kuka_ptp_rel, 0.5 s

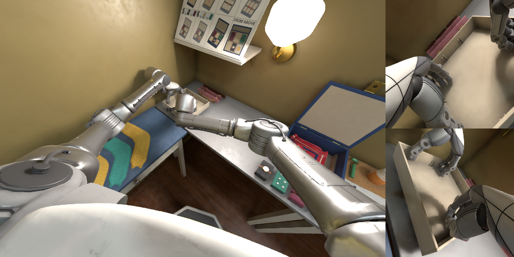R joints 69 2 -79 73 23 -79 80, 664 193 41, 11 -11 -99, 98 19 9, 0, tips 21 62 125, 25 79 135, 7 62 135, -12 65 133. L joints 42 41 -27 77 59 -65 -19, 770 332 44, 5 8 -100, -77 64 2, 82, tips 11 -2 134, 25 -100 135, 6 -99 135, -13 -97 131. Torso joints 692. Base. Camera 130 24 604, 60 17 -78, 28 -96 0

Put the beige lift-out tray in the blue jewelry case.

R: PTP_REL {A1 0.18, A2 8.14, A3 1.80, A4 15.14, A5 1.42, A6 -4.67, A7 -1.85}
L: PTP_REL {A1 -2.80, A2 1.81, A3 1.13, A4 13.49, A5 -5.29, A6 -5.56, A7 13.43}
L: GRIP(88.2)
